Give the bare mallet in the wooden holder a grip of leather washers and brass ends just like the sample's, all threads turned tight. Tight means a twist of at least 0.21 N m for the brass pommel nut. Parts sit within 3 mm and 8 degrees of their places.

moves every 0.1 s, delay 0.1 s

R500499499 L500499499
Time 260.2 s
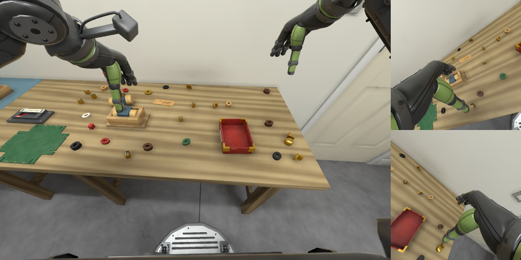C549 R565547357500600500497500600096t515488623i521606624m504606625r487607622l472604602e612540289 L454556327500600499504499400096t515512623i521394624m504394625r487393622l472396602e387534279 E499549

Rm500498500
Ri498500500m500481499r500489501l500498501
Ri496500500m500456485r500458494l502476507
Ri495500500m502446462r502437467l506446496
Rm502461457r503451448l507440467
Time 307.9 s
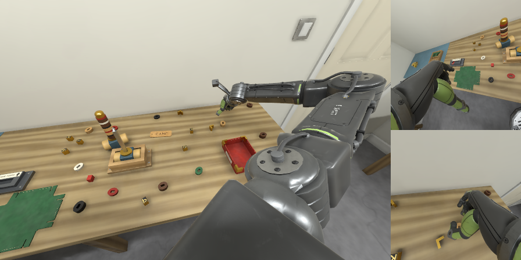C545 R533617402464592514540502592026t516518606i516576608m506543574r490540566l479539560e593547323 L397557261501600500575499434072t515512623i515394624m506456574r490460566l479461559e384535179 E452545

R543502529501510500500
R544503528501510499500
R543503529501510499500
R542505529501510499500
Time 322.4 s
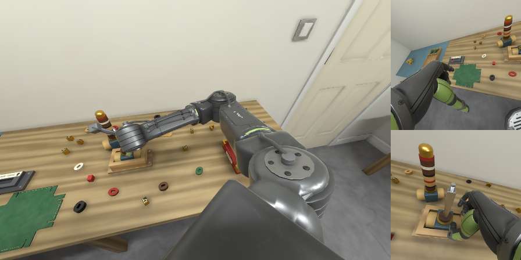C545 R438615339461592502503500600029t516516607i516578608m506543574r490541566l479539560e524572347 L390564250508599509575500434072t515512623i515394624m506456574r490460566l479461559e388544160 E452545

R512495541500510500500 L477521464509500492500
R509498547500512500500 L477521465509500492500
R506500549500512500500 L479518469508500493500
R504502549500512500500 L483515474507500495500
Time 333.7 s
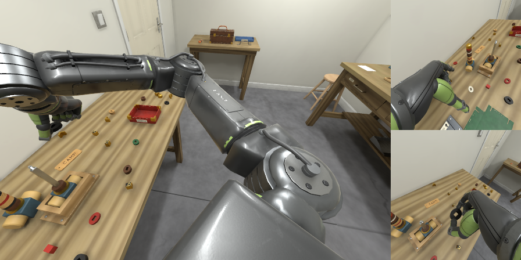C545 R411565312462592490475500597018t518523606i517568608m506545565r490542558l478541553e493542339 L375579227526592529575500434072t515512623i515394624m506456574r490460566l479461559e413551129 E452545

B500509486
B500504494
hold
hold
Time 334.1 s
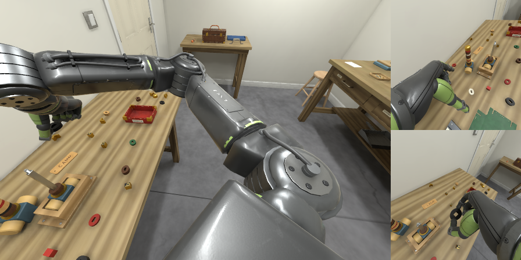C545 R411565312462592490475500597018t518523606i517568608m506545565r490542558l478541553e494542338 L375579227526592529575500434072t515512623i515394624m506456574r490460566l479461559e411551129 E452545

E505500
E523500
E551500
E583500
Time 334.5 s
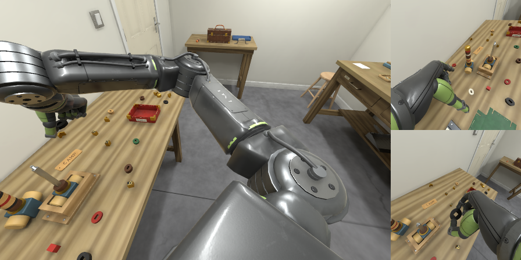C545 R415565317462592492480500598018t518523606i517568608m506545565r490542558l478541553e499542338 L375579233527592528571500430072t515512623i515394624m506456574r490460566l479461559e406551133 E455545

E613500
E636500
E650500
E655500
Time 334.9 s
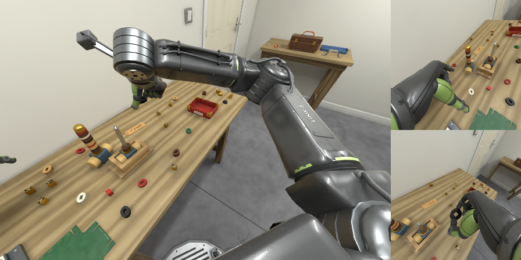C545 R468565347463592511529500596018t518523606i517568608m506545565r490542558l478541553e552542326 L393579292537592512530500405072t515512623i515394624m506456574r490460566l479461559e373551189 E484545

E651500
E636500
E613501
E583501
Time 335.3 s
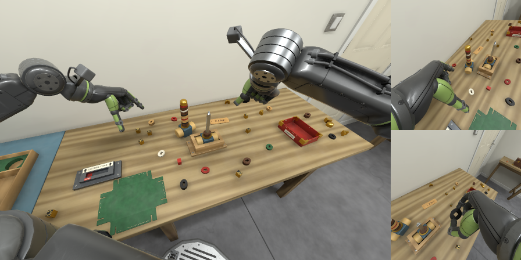C545 R547565343477592531580500560018t518523606i517568608m506545565r490542558l478541553e602542276 L454579344537592487467500406072t515512623i515394624m506456574r490460566l479461559e376551273 E520545

E549500
hold
hold
hold
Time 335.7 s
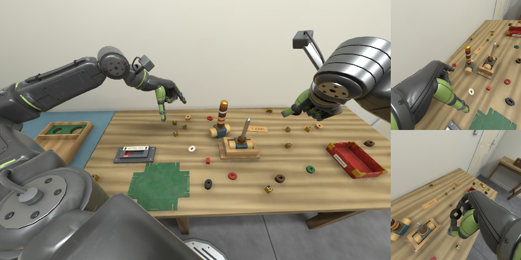C545 R571565330484592536592500540018t518523606i517568608m506545565r490542558l478541553e610542252 L481578351533592479447500415072t515512623i515394624m506456574r490460566l479461559e390551300 E533545

hold
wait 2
R492506502
R484515506
R479522511500501500500
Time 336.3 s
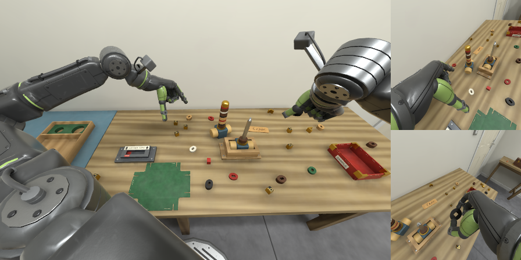C545 R571566330484592536592500540018t518523606i517568608m506545565r490542558l478541553e609542253 L482578352533592479446500416072t515512623i515394624m506456574r490460566l479461559e390551301 E534545

R476525514
R476526515501501500500e482501517
R479525514e482496515
R485519512t499502499i501495498
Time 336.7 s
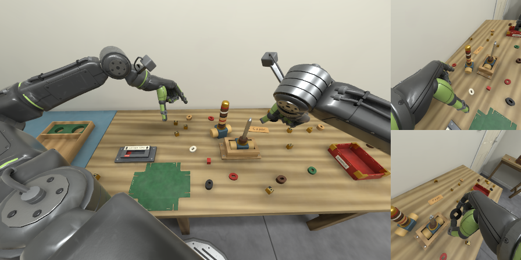C545 R560577336485592536592500539018t518523606i517568608m506545565r490542558l478541553e602545260 L482579351533592479446500416072t515512623i515394624m506456574r490460566l479461559e390551300 E534545

R490514509
R495509506
R498504503t499502499
R499501500
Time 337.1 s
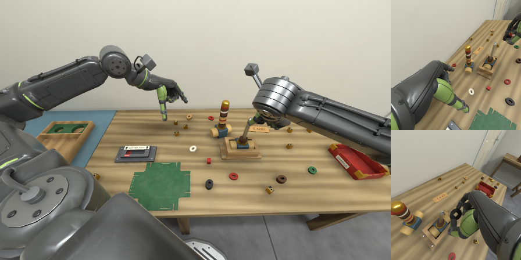C545 R555584341485592536592500538018t517523607i517568608m506545565r490542558l478541553e598547264 L482578351533592479446500416072t515512623i515394624m506456574r490460566l479461559e391551301 E534545

hold
hold
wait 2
R501499499
R502499499
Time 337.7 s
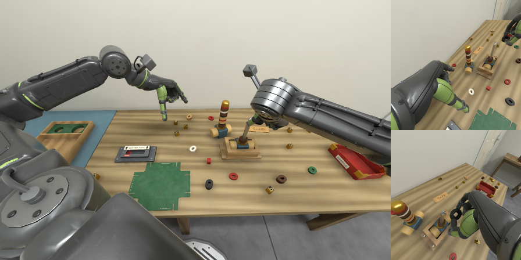C545 R555584341485592536592500539018t517523607i517568608m506545565r490542558l478541553e597547265 L482578351533592479446500416072t515512623i515394624m506456574r490460566l479461559e391551301 E534545

R502499498
hold
hold
hold
R498499504500499500500
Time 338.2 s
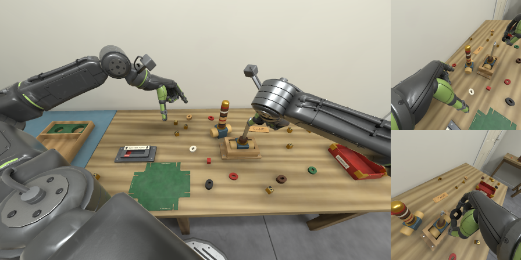C545 R556584341485592536592500539018t517523607i517568608m506545565r490542558l478541553e597547264 L482578351533592479446500416072t515512623i515394624m506456574r490460566l479461559e391551301 E534545

R495499510500498500500
R493499514500497500500
R493499516500496500500
R495500512501496500500
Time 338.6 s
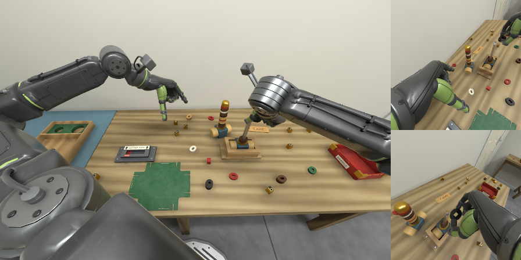C545 R554585346484592535591500541018t517523607i517568608m506545565r490542558l478541553e595547266 L482578351533592479446500416072t515512623i515394624m506456574r490460566l479461559e391551301 E534545

R496502507
R499504502
R500506500
R500508499
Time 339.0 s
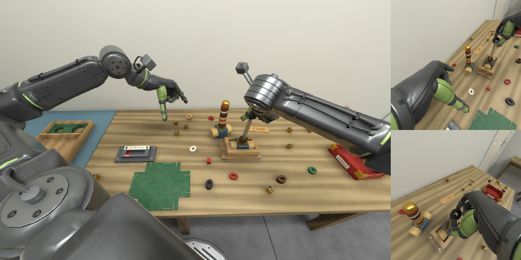C545 R552586350483592535590500544018t517523607i517568608m506545565r490542558l478541553e592548268 L482578351533592479446500416072t515512623i515394624m506456574r490460566l479461559e391551300 E534545

R500511498
R500515498e499505501
R501520498
R501524499
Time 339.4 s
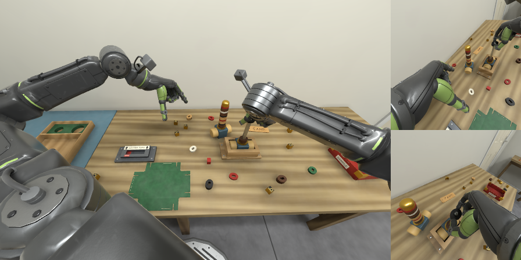C545 R552592350483592535590500544018t517523607i517568608m506545565r490542558l478541553e592551268 L482578351533592479446500416072t515512623i515394624m506456574r490460566l479461559e391551300 E534545

R501529499
R500530499
R500531498
R500527498e498512500
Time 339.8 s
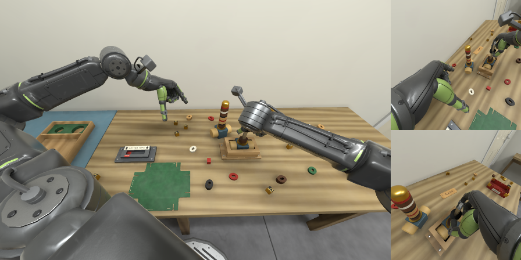C545 R552604350483592535590500544018t517523607i517568608m506545565r490542558l478541553e592558268 L482578351533592479446500416072t515512623i515394624m506456574r490460566l479461559e391551300 E534545

R500522498
R500514499
R500507499
R500502499
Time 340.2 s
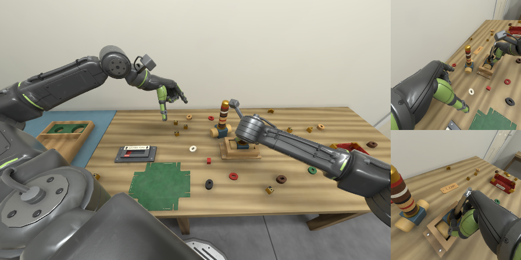C545 R552614350483592535590500544018t517523607i517568608m506545565r490542558l478541553e592563268 L482578351533592479446500416072t515512623i515394624m506456574r490460566l479461559e391551300 E534545

R500500498
hold
hold
Ri501496499
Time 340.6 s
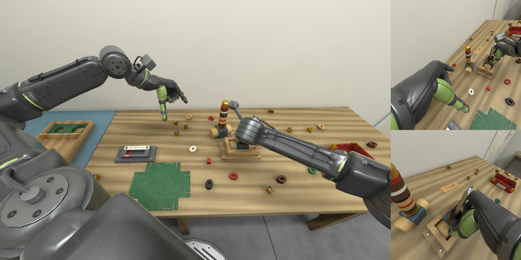C545 R552615350483592535590500544018t517523607i517568608m506545565r490542558l478541553e591564268 L482578351533592479446500416072t515512623i515394624m506456574r490460566l479461559e391551300 E534545

Rt500501500i500499500
R501498499t500499500i500501500
Rt500496501i500503500
Rt498494501i499505499
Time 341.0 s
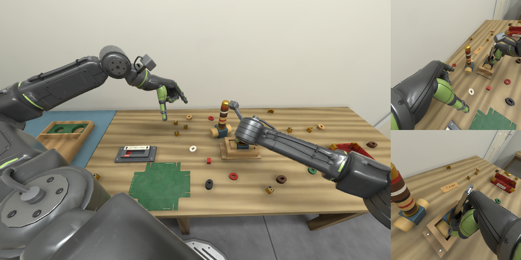C545 R552615350483592535590500544019t517523607i517569608m506545565r490542558l478541553e592564268 L482578351533592479446500416072t515512623i515394624m506456574r490460566l479461559e391551300 E534545

Rt498492500i499509499m500499504r500498503l500499502
Rt499496499i499506500m500499506r500499504l500498503
Rt500499499m500499507r500500504l500499502
Rm500500505r500500503l500500502
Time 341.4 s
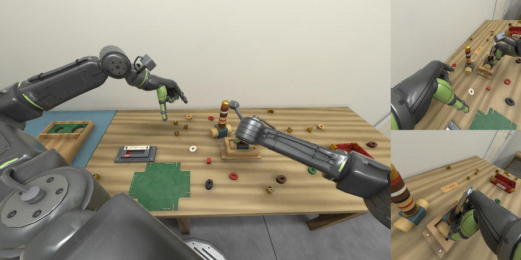C545 R552615350483592535590500544030t516515607i516577608m506544569r490541560l478540555e592563268 L482578351533592479446500416072t515512623i515394624m506456574r490460566l479461559e391551300 E534545

hold
Rr500500502l501500502
Rm500500501r500500502
Rl500500502
R500499497r500499501l500500502 L501499500500499500500t500495501i500505501
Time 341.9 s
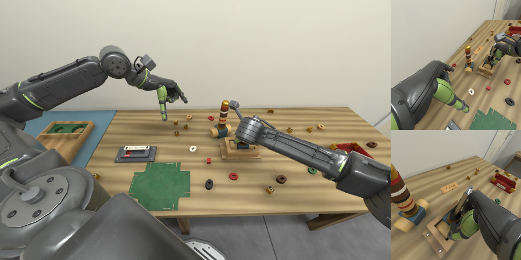C545 R552615350483592535590500544030t516516607i516578608m506544574r490541565l479540558e592563268 L482578351533592479446500416072t515512623i515394624m506456574r490460566l479461559e391551300 E534545

R503497492r500499501 L502504506500496500500t500488502i500511502
R507495486 L503509513500491500500t500486501i500514501
R513490479500499500500 L504513519500487500500t500489498i500513494
R517486473 L504515522500484500500t500490492i500511489
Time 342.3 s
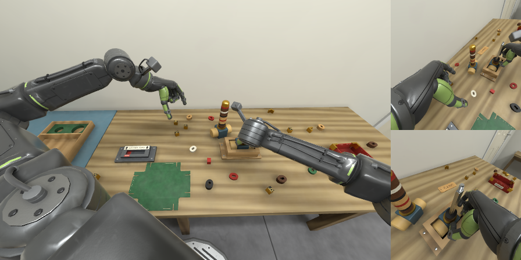C545 R554614346483592536590500544030t516516607i516577608m506544574r490540566l478540559e594563266 L483581356535592482455500411051t515499625i515409625m506456574r490460566l479461559e392551302 E534545

R522481470500499500500e527488479 L504516522501482500500t500488484i500511483
R526477468500498500500e530483474 L504516522501482500500t501490485i501509488
R530474467e531484469 L505516522501482500500t500496491i501503494
R532474467499498500500e530484466 L505516522500481500500t500500498i500499500
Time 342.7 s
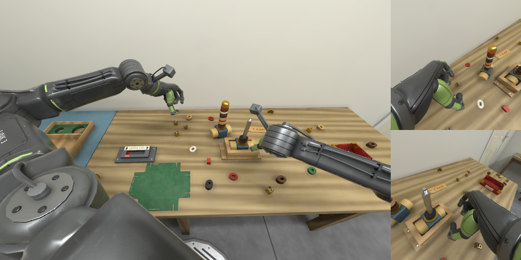C545 R564606333482592535588500547030t516516607i516577608m506544574r490540566l478540559e607559256 L484590367538592492480500402030t516485609i516423608m506456574r490460566l479461559e395552307 E534545

R533473468499498500500 L504516522500481500500t500496498i500503499m500500499r500500499e514507516
R533475467499497500500 L503517522500481500500t500497499i500502500m500501500r500499500
R533473468500497500500 L504516522501482500500t500496499i501505498m500500499r500500499
R534476468500498500500 L504519521501482501500t500499500i500499500m500500501r500500501
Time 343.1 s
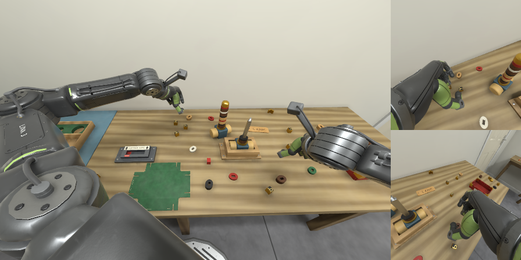C545 R579594319481592534587500550030t516516607i516577608m506544574r490540566l478540559e620552239 L486597378539592503508499400026t516482607i516425607m506457574r490460566l479461559e400555314 E534545

R534474469500498500500 L504518521501481500500
R533475470500498500500 L504519521500481500500t500501500
R531477472500498500500 L504519521500482500500
R527481475 L504519520500482500500
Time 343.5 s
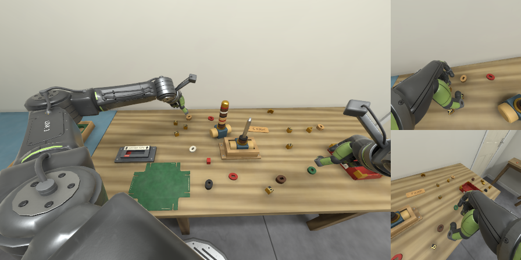C545 R593584306480592534585499552030t516516607i516577608m506544574r490540566l478540559e628548219 L487606389537592513535500406026t516481607i516424607m506457575r490460566l479461559e409558322 E534545

R520486482500499500500e503494471 L504519520501481500500
R513491489 L504520519501481500500e530510516
R506495495 L504521519500482500500e529508514
L504521518500482500500
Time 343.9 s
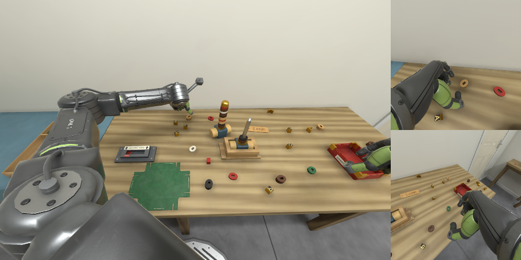C545 R601579300479592534585499553030t516516607i516577608m506544574r490540566l478540559e629546206 L488615398532592523560500420026t516482607i516424607m506457575r490460566l479461559e420563329 E534545

R500499499 L503522516500482501500
L502523513501483501500
L502521509501487500500
L501517506500490500500
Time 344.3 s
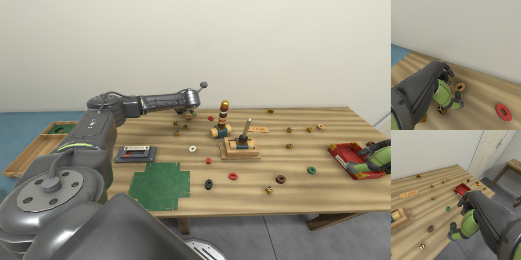C545 R601579300479592533585500553030t516516607i516577608m506544574r490540566l478540559e629546205 L489626405524592531579500438026t516482607i516424607m506457575r490460566l479461559e433568333 E534545

L500511503500494500500
L500506501
L500502500501499500500
hold
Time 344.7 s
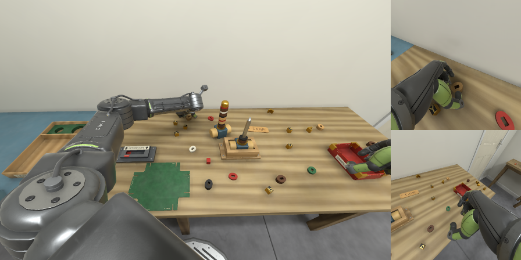C545 R601578300479592534585500553030t516516607i516577608m506544574r490540566l478540559e629546205 L489631407522592532583500445026t516482607i516424607m506457575r490460566l479461559e438572334 E534545

L500499499500500500500
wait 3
R499499499 L500498500
R498500499
hold
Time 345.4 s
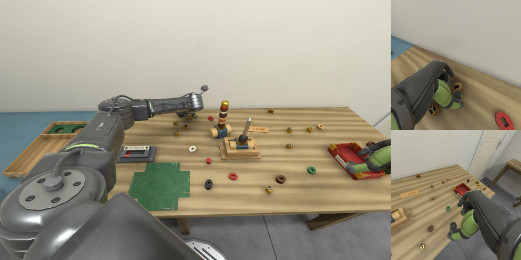C545 R601579300479592534585500553030t516516607i516577608m506544574r490540566l478540559e629546205 L489631407521592533583500445026t516482607i516424607m506457575r490460566l479461559e439572334 E534545

hold
hold
L499503499
L499507498500499500500
L499510498
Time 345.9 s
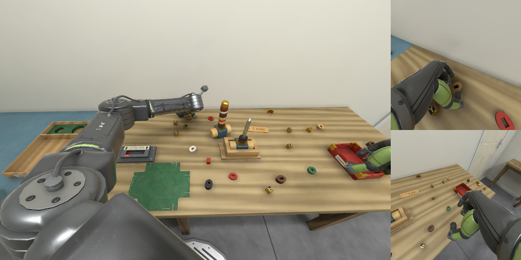C545 R600579300479592534585500553030t516516607i516577608m506544574r490540566l478540559e629546205 L489632407521592533583500445026t516482607i516424607m506457575r490460566l479461559e439572334 E534545

L499510498
L499508498
L500505499
hold
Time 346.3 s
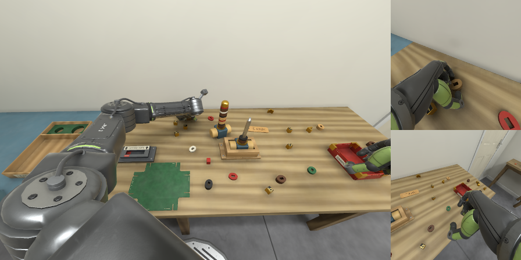C545 R600579300479592533585500553030t516516607i516577608m506544574r490540566l478540559e629546205 L489636407521592533584500446026t516482607i516424607m506457575r490460566l479461559e440574334 E534545

hold
hold
Lt501495499i501505500
hold
Li500505500
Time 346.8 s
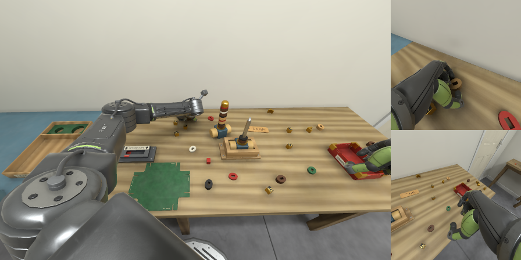C545 R600579300479592534585500553030t516516607i516577608m506544574r490540566l478540559e629546205 L489637407521592533584500446022t516479606i517427607m506457575r490460566l479461559e440575334 E534545

Lt500498500i500505500
Li500505500
Lt500504500i501505500
Li501505500
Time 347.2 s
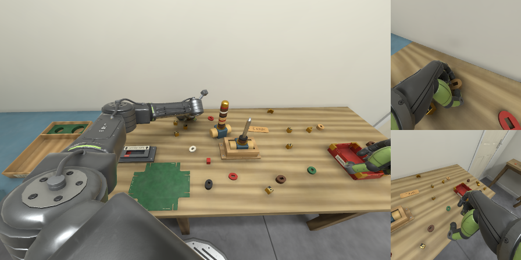C545 R600579300479592534585500553030t516516607i516577608m506544574r490540566l478540559e629546205 L489637407521592533584500446016t517476606i517433607m506457575r490460566l479461559e440575334 E534545

Li501505500
Li500505500
Lt499501500i500505500
Li499500500
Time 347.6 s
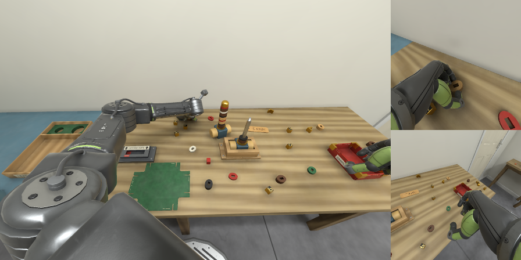C545 R600579300479592534585500553030t516516607i516577608m506544574r490540566l478540559e629546205 L489637407521592533584500446018t517481606i518439608m506457575r490460566l479461559e440575334 E534545

Lt500497500i501502499m500500499r500500499
Lt501493499i501504497m500500497r500500497l500500498
Lt501492499i501507497l501500497
Lm500500497r500500497
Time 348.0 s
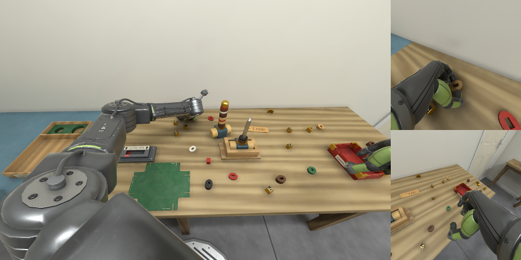C545 R600579300479592534585500553030t516516607i516577608m506544574r490540566l478540559e629546205 L489637407521592533584500446015t517478606i518438608m506457573r490460565l479461558e440575334 E534545

Lt500494498i502510496m500500497r500500497l501500497
L499496499t499495497m500500497r500500497
L500492498500501500500m500500497r500500497l500500498
L502483496500503500500m500500497r500500497l500500498e494490501
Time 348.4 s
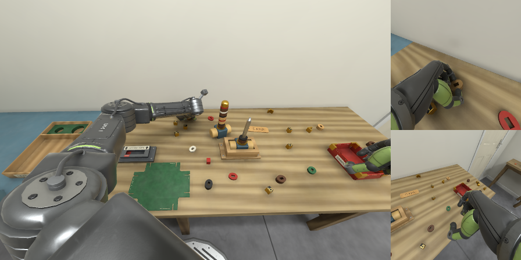C545 R600579300479592534585500553030t516516607i516577608m506544574r490540566l478540559e629546205 L489636407521592533584500445013t518476608i519438609m506456569r491460561l480461555e440574334 E534545

L504474492500505500500
L507466487500508500500m500500497r499499498l500499498
L512461481500511500500
L515460476500513500500
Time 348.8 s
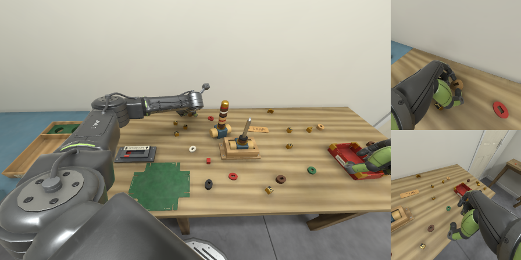C545 R600579300479592533585500553030t516516607i516577608m506544574r490540566l478540559e629546205 L492624403524592531578500437013t518475607i519438609m506456565r490460558l479461552e435570334 E534545

L518462473500514500500m500499498r500499499l500499499
L520464471500515500500e493485500
R500499499 L522465469499515500500e494486500
L523467467499515500500r500499499l500499499e499488501
